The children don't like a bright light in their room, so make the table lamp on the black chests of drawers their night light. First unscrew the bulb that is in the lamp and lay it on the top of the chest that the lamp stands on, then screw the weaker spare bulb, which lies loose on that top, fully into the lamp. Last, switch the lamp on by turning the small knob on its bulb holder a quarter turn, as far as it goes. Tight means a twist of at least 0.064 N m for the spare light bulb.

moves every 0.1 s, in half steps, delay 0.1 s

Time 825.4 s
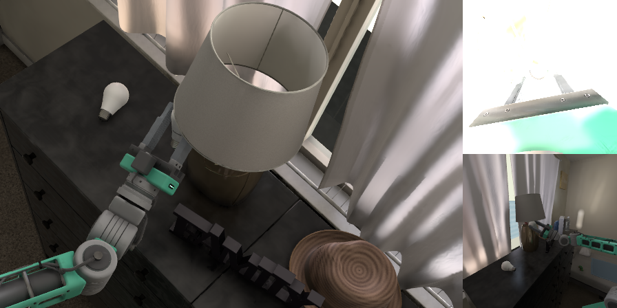C559 R520743416544459580427536558057e417755313

R527462507518496486500
R523464512517496488500
R516464516517496488500
R514466518517498490500
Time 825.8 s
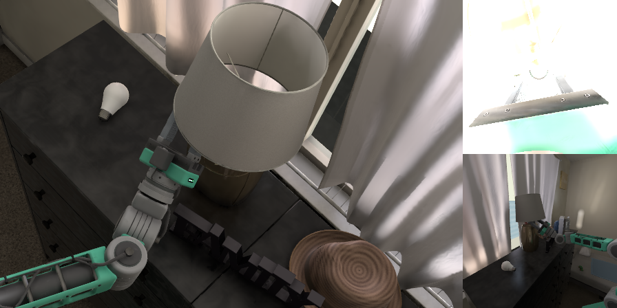C559 R525735418537446575429536561057e428758318

R512470519515498492500
R508474523511500491500
R506476521509502489500
R506474519509506489500
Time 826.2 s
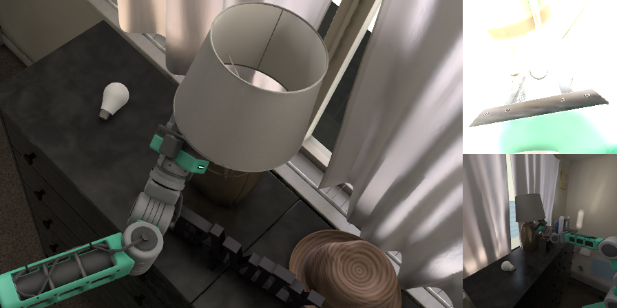C559 R527729422533437570432535564057e435760322

R508472515511508487500
R509472513512510485500
R511472511508512483500
R509472511506512483500
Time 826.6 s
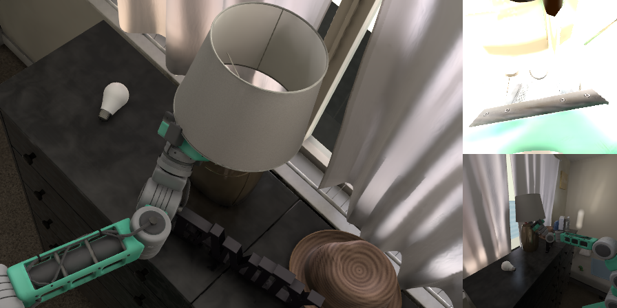C559 R529723426530428563440537571057e440763327

R507470507506514483500
R507470507506514485500
R507470507508514485500
R507472507509512487500
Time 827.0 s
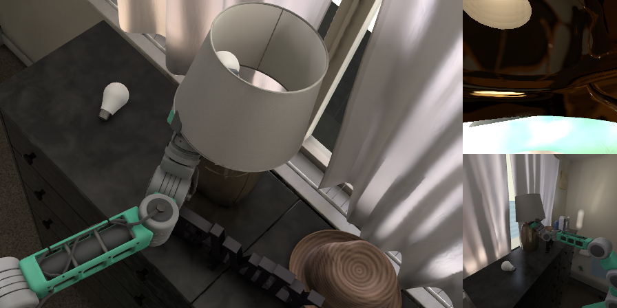C559 R531717427527422557452541578057e444765331

R506474505513512487500
R500474502517512488500
R498476496517514490500
R499478492515518490500
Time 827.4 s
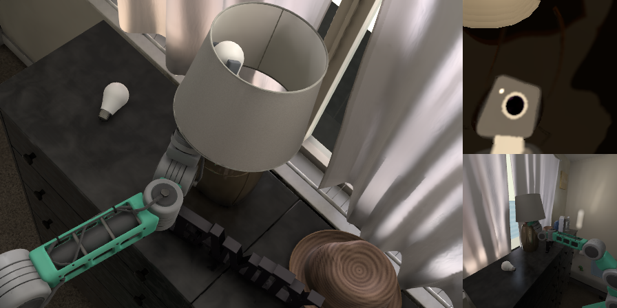C559 R532712428524414546463536586057e448768336

R497478486513520491500
R498478482513520493500
R502482478516516498500
R505486474520514500500
